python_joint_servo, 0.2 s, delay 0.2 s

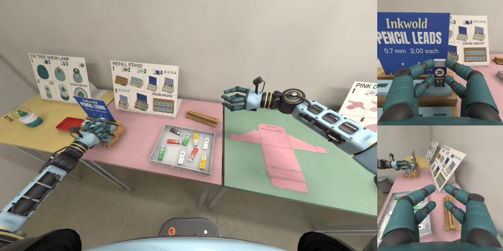R joints 59 64 -63 96 -39 37 -162, 575 -157 249, 43 86 -26, 90 -43 5, 16, tips 19 -16 131, 19 16 131, -19 16 132, -19 -16 131. L joints -22 52 8 96 -4 17 144, 542 427 117, 97 -23 -5, -23 -97 0, 18, tips 19 16 131, 19 -18 131, -19 -18 131, -19 16 131. Torso joints 737. Base. Head 1 49. Camera 130 1 584, 65 1 -76, 1 -100 0
right.servo_j([1.029, 1.118, -1.098, 1.681, -0.673, 0.649, -2.830])
right.gripper.move(0.016)
right.move_thumb(0.019, -0.016, 0.131)
right.move_index(0.019, 0.016, 0.131)
right.move_middle(-0.019, 0.016, 0.132)
right.move_ring(-0.019, -0.016, 0.131)
left.servo_j([-0.388, 0.900, 0.140, 1.671, -0.068, 0.295, 2.512])
left.gripper.move(0.018)
left.move_thumb(0.019, 0.016, 0.131)
left.move_index(0.019, -0.018, 0.131)
left.move_middle(-0.019, -0.018, 0.131)
left.move_ring(-0.019, 0.016, 0.131)
torso.move(0.737)
base.move(0.000, 0.000, 0.000)
head.move(0.009, 0.861)

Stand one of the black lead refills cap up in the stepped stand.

right.servo_j([1.028, 1.118, -1.098, 1.681, -0.673, 0.649, -2.831])
right.move_thumb(0.019, -0.017, 0.131)
right.move_index(0.019, 0.017, 0.131)
left.servo_j([-0.359, 0.841, 0.126, 1.621, -0.077, 0.354, 2.473])
left.gripper.move(0.003)
left.move_thumb(0.019, 0.012, 0.129)
left.move_index(0.019, -0.010, 0.128)
left.move_middle(-0.019, -0.010, 0.128)
left.move_ring(-0.019, 0.008, 0.129)
